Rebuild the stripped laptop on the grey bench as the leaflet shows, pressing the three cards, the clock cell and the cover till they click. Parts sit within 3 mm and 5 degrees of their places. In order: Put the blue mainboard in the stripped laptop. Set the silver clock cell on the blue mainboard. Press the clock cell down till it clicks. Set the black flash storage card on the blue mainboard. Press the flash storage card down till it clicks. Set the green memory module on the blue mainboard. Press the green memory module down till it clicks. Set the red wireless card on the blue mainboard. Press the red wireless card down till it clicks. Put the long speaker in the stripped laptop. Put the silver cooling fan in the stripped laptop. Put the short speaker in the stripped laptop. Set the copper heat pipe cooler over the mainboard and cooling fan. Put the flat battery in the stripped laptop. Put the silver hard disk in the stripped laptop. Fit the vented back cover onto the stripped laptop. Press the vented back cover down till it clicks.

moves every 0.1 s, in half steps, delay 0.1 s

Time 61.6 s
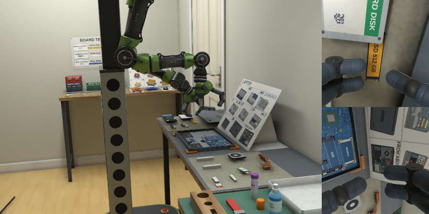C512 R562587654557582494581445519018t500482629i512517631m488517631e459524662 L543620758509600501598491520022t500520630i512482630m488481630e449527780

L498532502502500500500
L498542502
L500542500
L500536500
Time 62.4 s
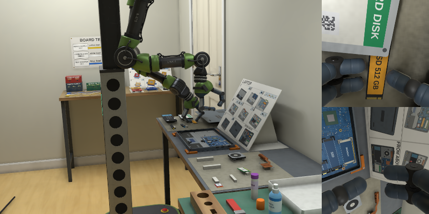C512 R562587654557582494581445519018t500482629i512517631m488517631e459524662 L543629758509600502598491520022t500520630i512482630m488481630e454528778

Li500499501m500500501
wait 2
Lt500495500i500504501m500504501
hold
Lt500495500i500504501m500504501
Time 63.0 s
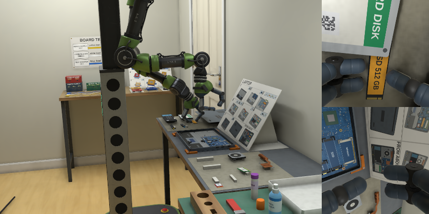C512 R562587654557582494581445519018t500482629i512517631m488517631e459524662 L543629758509600502598491520020t500519630i512482630m488481630e454528778

Lt500495500i500505501m500505501
Lt500495499i500505500m500505500
Lt500494499i500501500m500505500
Lt500497498i500502499m500501499
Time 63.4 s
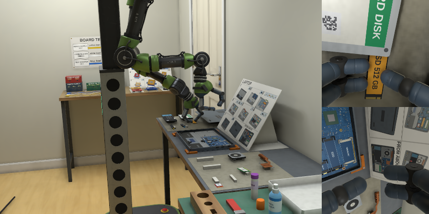C512 R562587654557582494581445519018t500482629i512517631m488517631e459524662 L543629758509600502598491520012t500514631i512485631m488485631e454528778

Lt500495497i500503498m500503498
Lt500495496i500504498
hold
Lt500496497
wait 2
L500494500
